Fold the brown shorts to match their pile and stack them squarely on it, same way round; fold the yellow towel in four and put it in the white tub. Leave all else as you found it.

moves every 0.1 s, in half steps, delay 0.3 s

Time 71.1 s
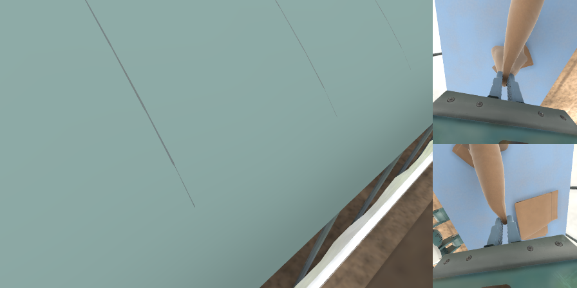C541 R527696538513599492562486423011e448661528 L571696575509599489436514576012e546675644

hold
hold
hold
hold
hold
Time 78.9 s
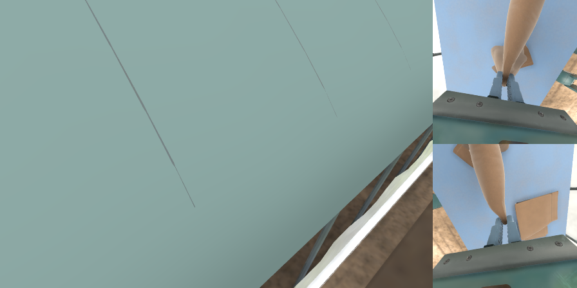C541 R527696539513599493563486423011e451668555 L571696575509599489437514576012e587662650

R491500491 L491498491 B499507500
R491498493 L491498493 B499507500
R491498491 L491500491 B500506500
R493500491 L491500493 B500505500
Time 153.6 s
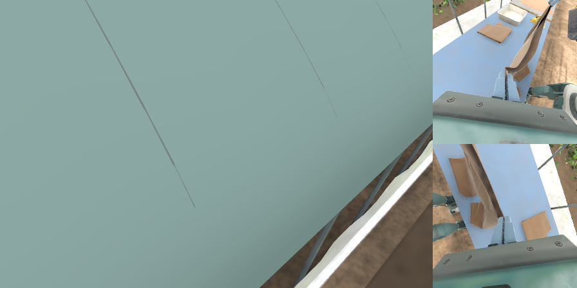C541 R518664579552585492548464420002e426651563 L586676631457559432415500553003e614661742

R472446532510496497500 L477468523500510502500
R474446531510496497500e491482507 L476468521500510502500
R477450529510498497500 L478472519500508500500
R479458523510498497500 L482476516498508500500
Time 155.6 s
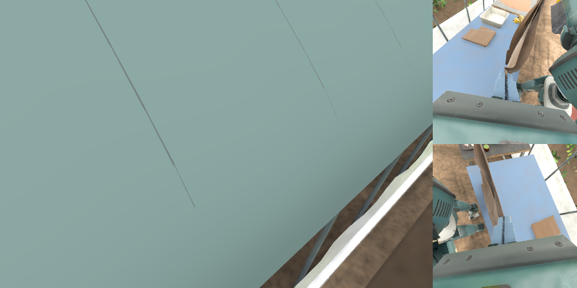C541 R507640593556582506549473417002e425644566 L576662641447558438424500565003e613659744

hold
hold
hold
hold
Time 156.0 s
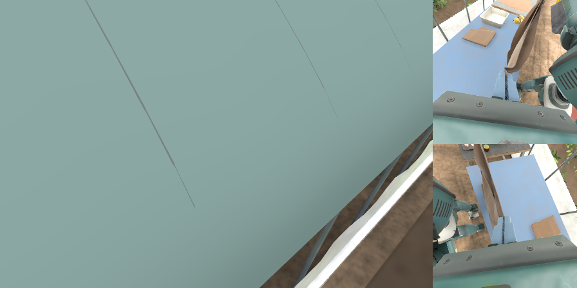C541 R507640593556582506549473417002e425644566 L576662641447558438424500565003e613659744

hold
hold
hold
hold
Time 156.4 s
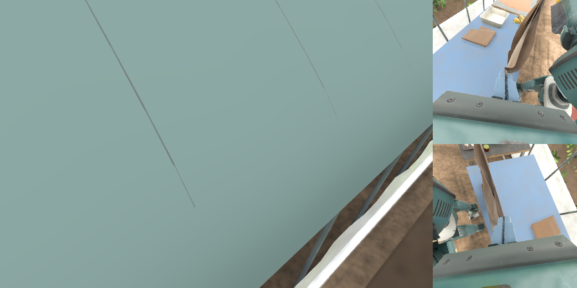C541 R507640593556582506549473417002e425644566 L576662641447558438424500565003e613659744

hold
hold
hold
hold
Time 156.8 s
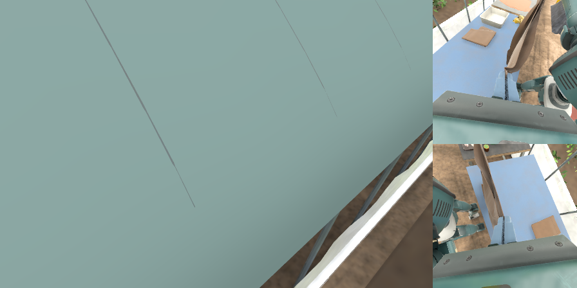C541 R507640593556582506549473417002e425644566 L576662641447558438424500565003e613659744

hold
hold
hold
hold
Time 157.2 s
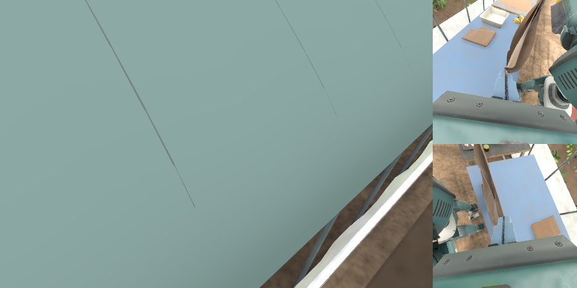C541 R507640593556582506549473417002e425644566 L576662641447558438424500565003e613659744

hold
hold
hold
hold
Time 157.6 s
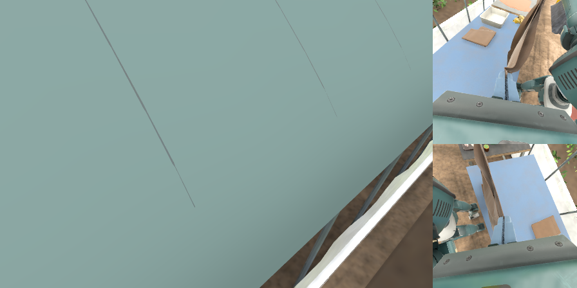C541 R507640593556582506549473417002e425644566 L576662641447558438424500565003e613659744

hold
hold
hold
hold
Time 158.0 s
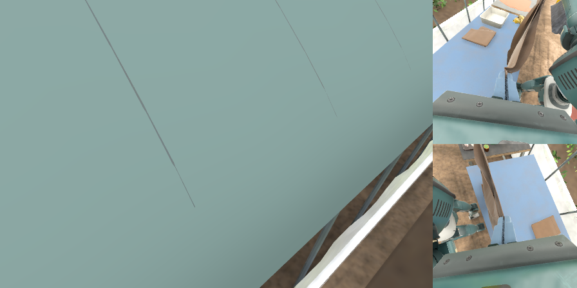C541 R507640593556582506549473417002e425644566 L576662641447558438424500565003e613659744

hold
hold
hold
hold
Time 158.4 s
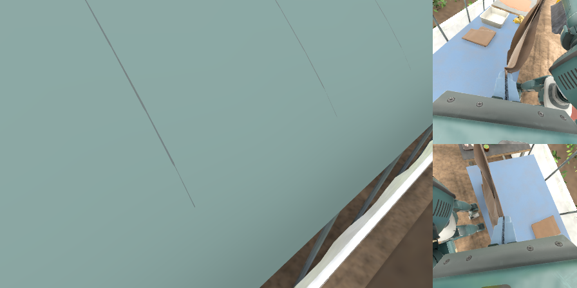C541 R507640593556582506549473417002e425644566 L576662641447558438424500565003e613659744

hold
hold
hold
R500510500 L502500502
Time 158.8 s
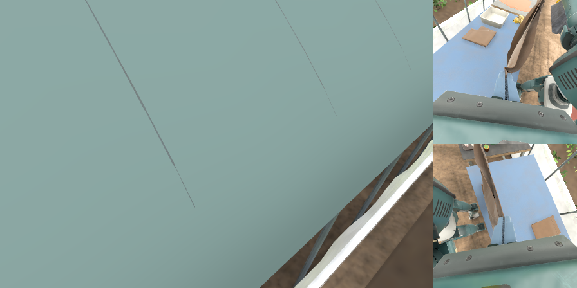C541 R507640593556582506549473417002e425644566 L576662641447558438424500565003e613659744

R502522502 L502500504
R504536503 L507502507
R509544507 L511502509
R520542512 L517504510
R528536517 L522506512
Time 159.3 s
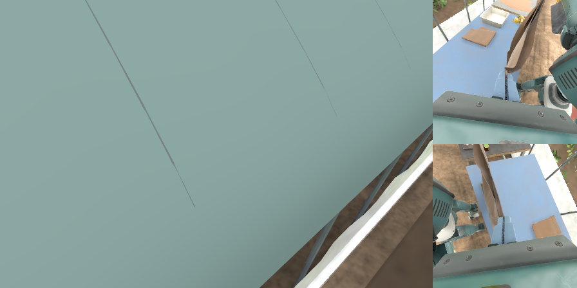C541 R507644593556582506549473417002e423646566 L577662641447558438424500565003e612660744

R537528520 L525510511
R543524519 L527510509
R544524515e531490488 L529512505
R544526511 L529514503
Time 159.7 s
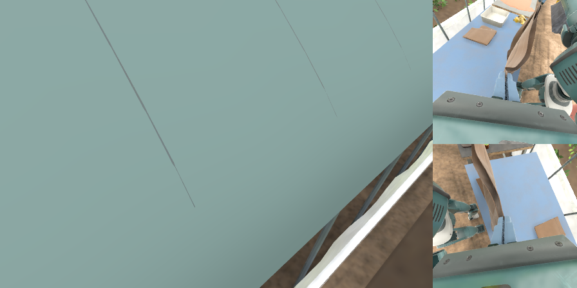C541 R513653597556582506549473417002e425648565 L581664644447557438424500565003e611661747

R541528507 L526516501
R541530503 L526516499
R542532497 L526518495
R539534489 L523520491
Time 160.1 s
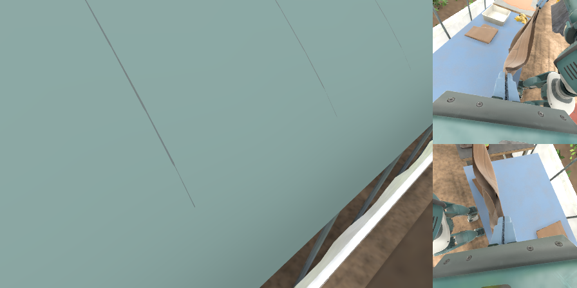C541 R522658599556583506549473417002e433646562 L587667644447557438424500565003e610661748

R534534484 L523524487500498500500
R529536476498502500500 L522526483500496500500
R523536469492502501500 L521526477500492500500
R518536466488502503500 L519526474502488500500
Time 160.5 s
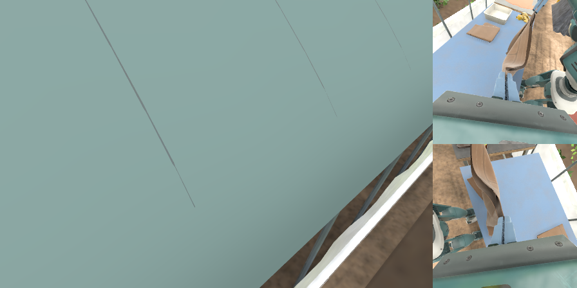C541 R530666598556583506549473417002e439648560 L592671643447557437423500564003e611662748

R516534462488504503500 L517528472502488500500e503498492
R513534460488504503500 L519530472500488498500e505498489
R511534458488504503500 L519530470500488498500e506500485
R511534458490504503500 L517530470502490500500e508502485
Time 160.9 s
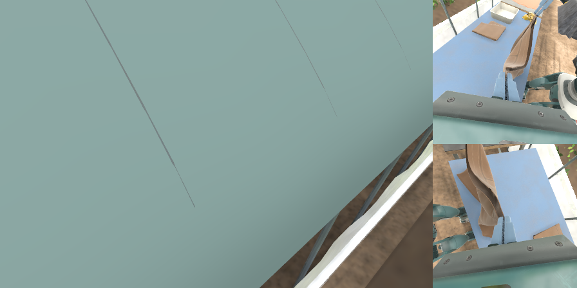C541 R535674591555584500548468418002e441651559 L596677637452558434419499559003e612662745

R511532458490502503500 L517530470500490500500e508500483
R511532458490502503500 L517530470500488500500
R511532458488502503500 L517530470502488500500
R513532460488502503500 L517530470502488498500
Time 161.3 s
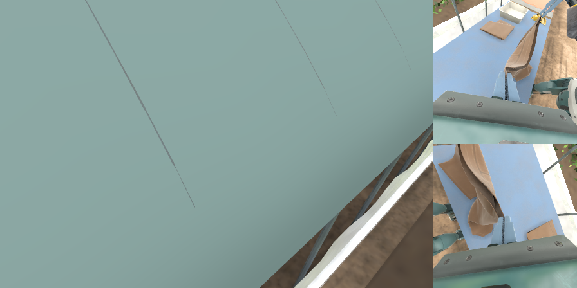C541 R538681582552585492547463420002e442654558 L600684631457558431415500552003e614662742

R513532460490502503500 L519532470500488498500
R513534458490504503500 L519532472500488500500
R511534458490502501500 L517530472502488500500
R511532458490502501500 L517530472502488500500
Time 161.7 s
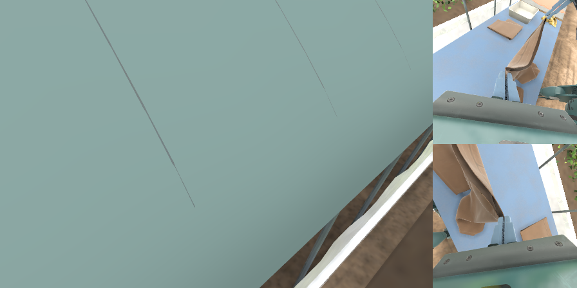C541 R540688573550585485547459422002e443657558 L604690624464559428411500545003e616663738

R511532458488502503500e504504498 L517532470502488498500
R513532460488502503500 L517534470502488498500
R513530460490502501500 L515532470502490500500
R511532460490502503500 L517532472502490500500
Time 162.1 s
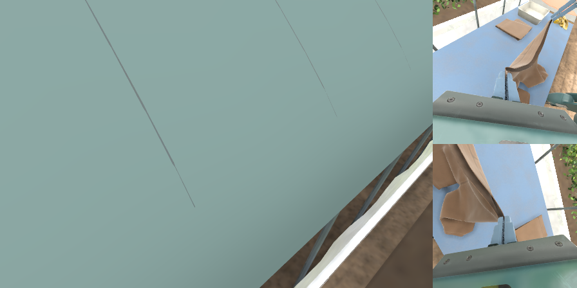C541 R543696564548585478547454425002e445659557 L607697618470560426407500537003e618664733

R510530463492502503500 L515528474500490500500
R508524469492500501500 L512524478500490500500
R507518477494500501500 L508518483
R504512483496502500500 L507512487502496498500
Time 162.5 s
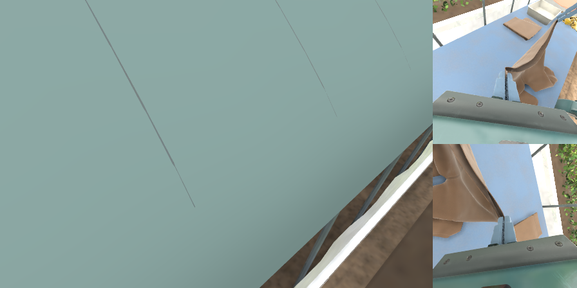C541 R546702556546584472547450427002e447661557 L610704612476561425405499530003e619666728

L505508495
R500500498498500500500 L502502500
hold
hold
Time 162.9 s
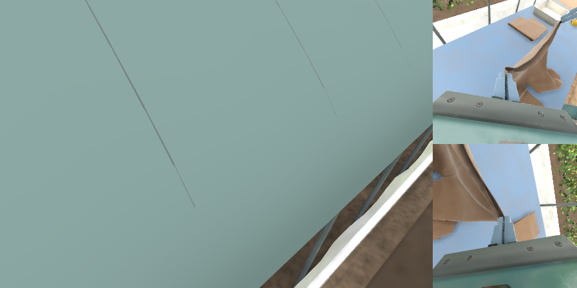C541 R547705552545584469547448428002e448663557 L612707609479562424404500527003e620666725

hold
hold
hold
hold
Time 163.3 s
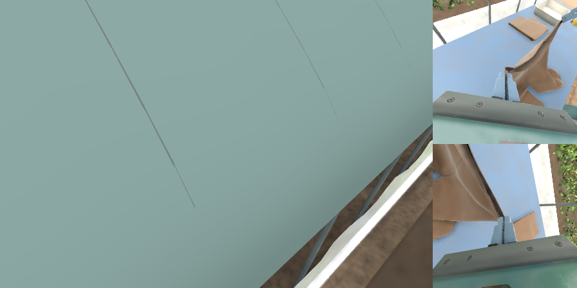C541 R547705552545583469547448429002e448663557 L612707609479562424404500527003e620666725

hold
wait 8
R507508491 L507506491500496500500
R514516482498500498500 L514516482500494500500
R521526471494500499500 L521528473500490500500
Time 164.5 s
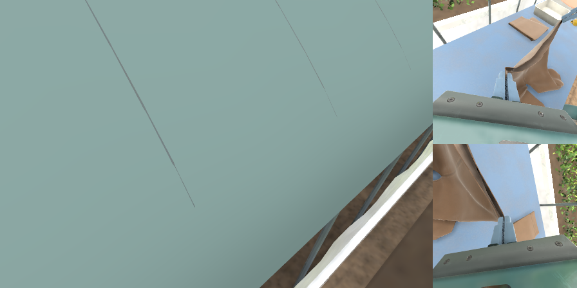C541 R547705552545583469547448429002e448662557 L612707609479562424404500527003e620666725

R524534465494502499500 L528534468502486500500e506502467
R528536460494502499500e526512499 L530536464502486500500e506502465
R528536460492500499500 L532534464500486500500e505502459
R530534462492500499500 L530536464500484500500e503508459
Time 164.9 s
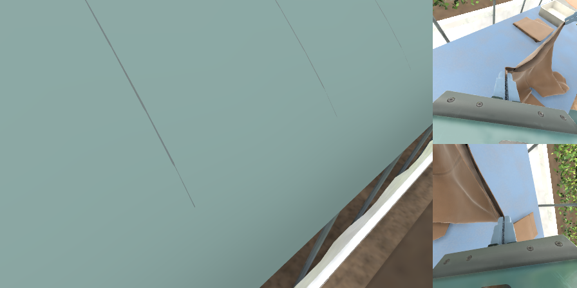C541 R551710546546582466546445430002e451665556 L616712604484562423402500520003e621667720

R528538462492502499500 L530536464502484500500e501512462
R528536462492502499500 L528538466502486500500e501512458
R526540463494500499500 L528538466502486500500e501508456
R526538463494500499500 L530538466500484498500
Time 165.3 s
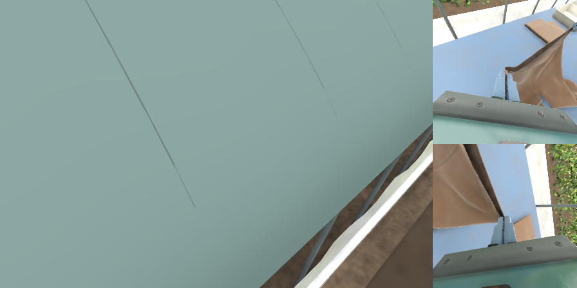C541 R557718538546580462546442433002e457668556 L623720596492563423400499510003e622669711

R528538462492500499500 L530536466500484498500
R528536464492502499500 L528538466502484500500
R526540465492502499500 L528540466502484500500
R526540465492500499500 L528540466502484500500
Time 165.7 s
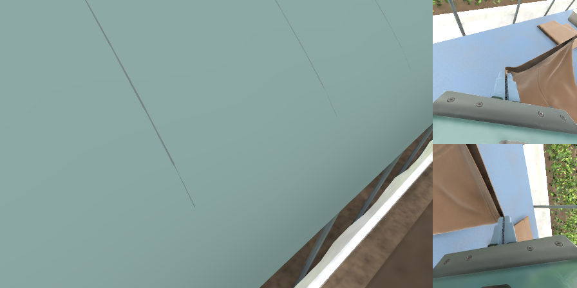C541 R563727530546578458545438436002e464673557 L629729589501564423400500499003e622671702

R526540465492500499500 L528540468502482500500
R526540465492500499500 L526540469502482502500
R524542465492500499500 L526542469504482502500
R526540465492502499500e540520517 L526542469504482500500
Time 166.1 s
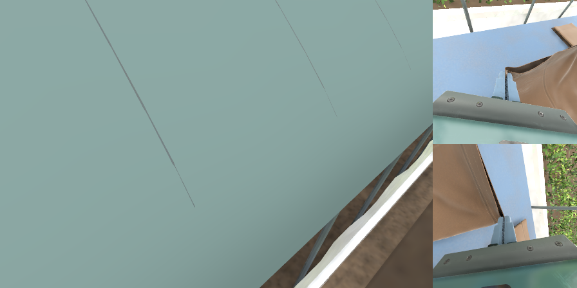C541 R569735523547575453544435439002e471678559 L635737581509565424401500487003e620675692

R526540467492502499500e545518519 L526542469504482500500
R524540467492500499500 L527542471502482500500
R522544467492500499500 L527544471502480502500
R524542467492500497500 L526542469502480502500
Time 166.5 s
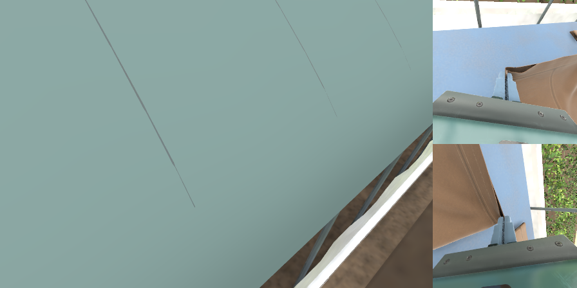C541 R575744515547572449544431442002e480682562 L640746574518567428403499475003e616680681

R524544467492502499500 L525542471504482500500
R523538469494502499500 L521540475504484500500
R519534476494500499500 L518536480502484500500
R514526480 L514526484502488500500
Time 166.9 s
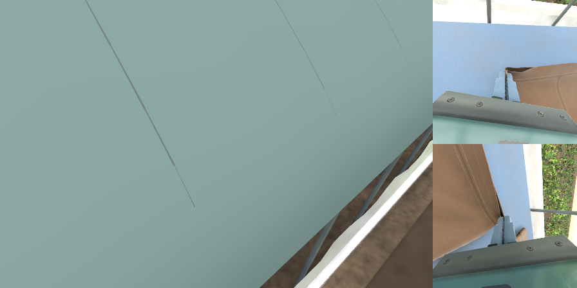C541 R580754508548569446543428446002e491689569 L645755568527569432407499462003e608687669

R507518487496502500500e568516562 L509520489502492500500
R499510492e543508543 L505510495
Re516502516
R498500498498500500500
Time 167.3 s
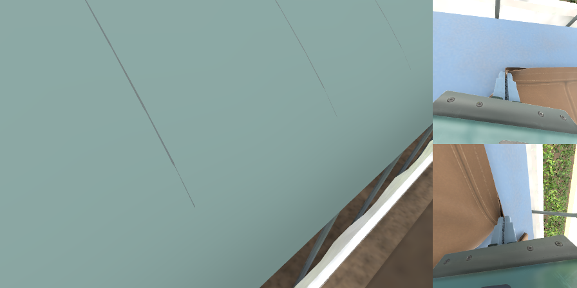C541 R584760505548567444543426448002e505694581 L649761564533569436411500454003e599692660

hold
Re502500502
hold
hold
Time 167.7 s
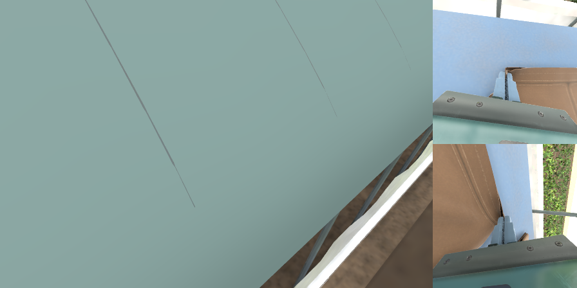C541 R584760504548567443543426449002e506694582 L649762564533569436411500454003e598693659

hold
hold
hold
hold
R500500498500500500540 L502502500500498500540
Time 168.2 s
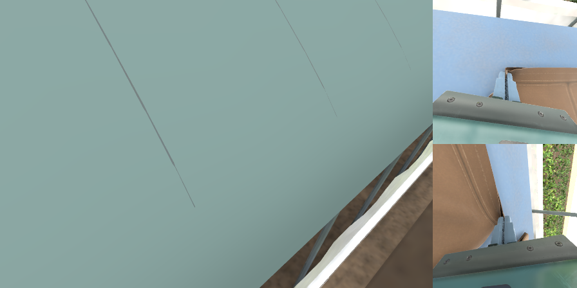C541 R584760504548567443543426449002e507694583 L649762564533569436411500454003e598693659

R500500498500500500540 L502502500500498500540
R502500500500500500540 L500500498500500500538
R502500502
L500500500
hold
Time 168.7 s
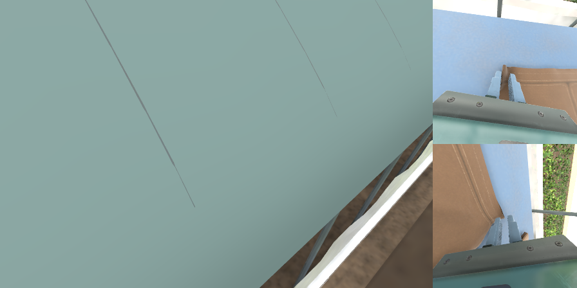C541 R583760504548567443543426449023e507694583 L649762563533569436411500454026e597693658

hold
hold
hold
hold
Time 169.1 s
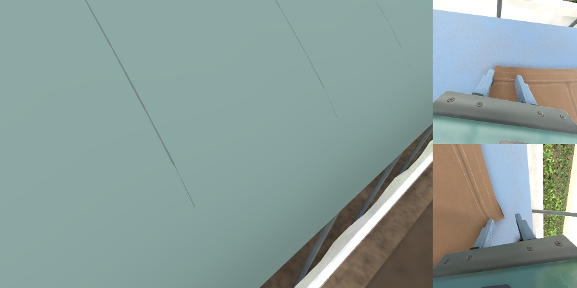C541 R584760504548567443543426449045e507694583 L649762563533569436411500454046e597693659

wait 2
R500496500 L500498500
R500480498 L502486502
R494468499e440470439 L505472505
R484464504504504500500e443462440 L505464511502500502500
R483464512512510501500e459462457 L502462516507496505500
R482456516520518500500 L498456520511492509500e532452518
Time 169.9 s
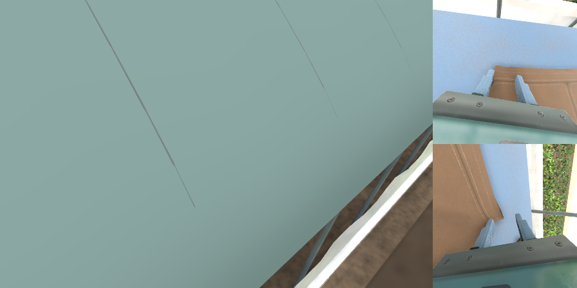C541 R584757504548567443543425449045e501691576 L649760564533569436411500454046e600691661

R477450523526522499500 L493448527515490510500e533442520
R471444530528524501500 L490440535517490510500
R466436536528524501500 L485432542517490510500
R463430541528524501500 L482424549518490512500
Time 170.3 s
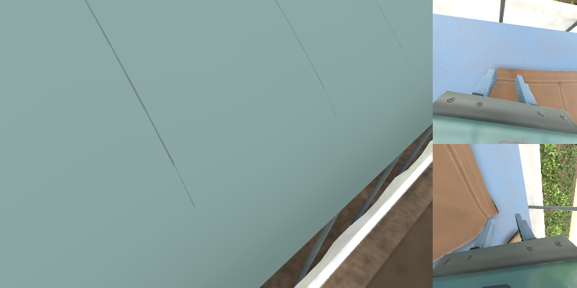C541 R580749507542572446537431438045e492683567 L649751568532575442413499450046e608681665

R459426543528524501500 L476418553518490512500
R457424547528524501500 L474416555518492512500
R454424550528524499500e455452481 L473418558518492512500e517436540
R454426552528524501500 L471420558516490512500
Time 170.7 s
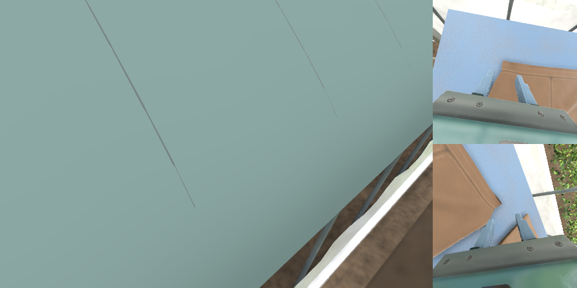C541 R572735514533583455524446419045e483673561 L646736577530584455418499443046e614668674

R454432552528526501500 L468426556516492512500
R454436552526528501500 L466432556516494512500
R454442550521530504500 L466440556516498512500
R454446552519532506500 L464444557516500512500
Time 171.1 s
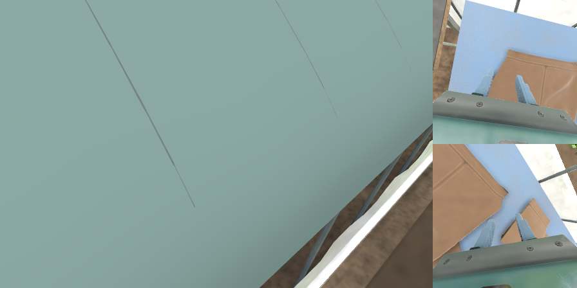C541 R562719525526591467509463407045e473664558 L640719590526591467422500438046e618657682

R454448556519532506500 L461446559514500512500
R453448558519532504500 L457446562514500512500e503468540
R449448562517534504500e472464499 L455446566514500512500e501468542
R448448567517534506500e472460501 L452446568513502510500e501472542
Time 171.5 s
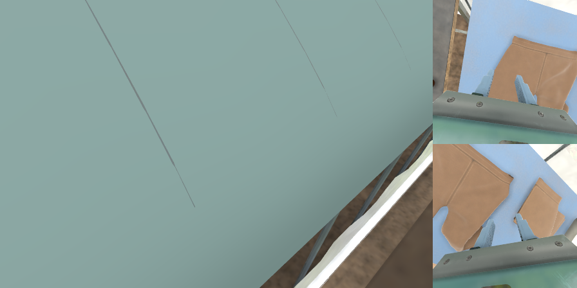C541 R552707536517595475488477403045e467659557 L632707602519596478423500436046e619650690

R448448571519534506500e472468503 L448448571513502510500e501478544
R446448573519534504500e470476504 L446448573514500512500e499480544
R444450573519532504500e470480504 L444450575514500512500e497482545
R446454571517530506500e472482503 L444452575512500513500
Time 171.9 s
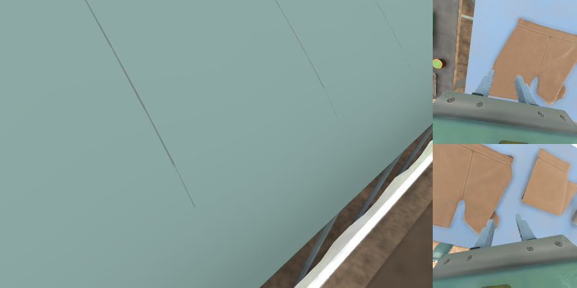C541 R540695549508598484465487407045e461652557 L623695617512598487423501436046e619644700

R451458566515528504500e472484503 L449458566509502511500
R460466557512522503500e478484505 L458466555509502509500
R473474542510516503500 L469476540509500507500
R483484526508510503500 L479484525
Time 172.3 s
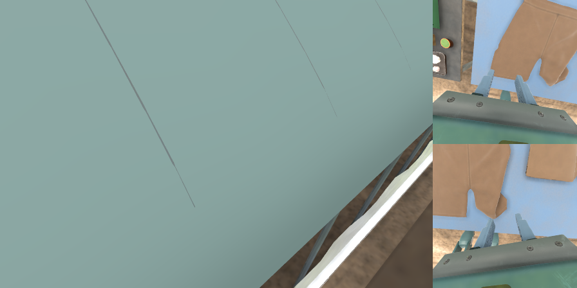C541 R528685564502600494444496417045e454648558 L611685633504600495423500436046e619641710

R493492513 L489494511
R498498504502502500500 L496498502
hold
hold
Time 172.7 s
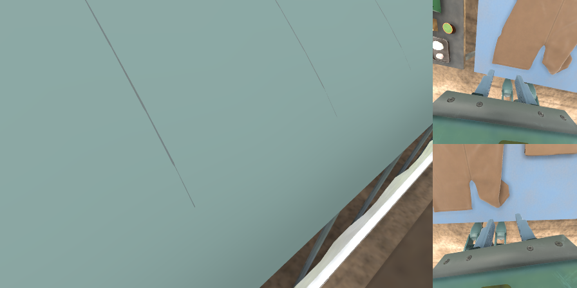C541 R522680572500600499436500423045e451646558 L605680641500600500423500436046e618640713

hold
hold
R502502500
hold
hold
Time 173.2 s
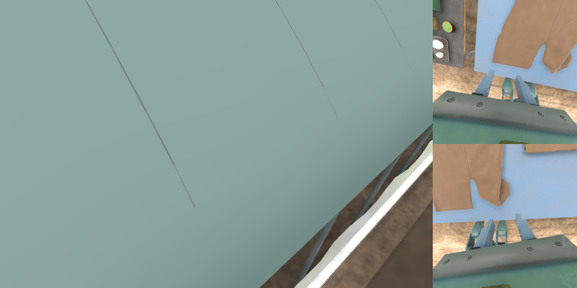C541 R522680572500600500435500424045e451646558 L605680641500600500423500436046e618640713

hold
R500502500 L500502500
R500508500e500508500 L500510500e500508500
R500520500e500520500 L500520500e500520500
R500532500e500534500 L500532500e500534500
R500542500e500542500 L500542500e500542500
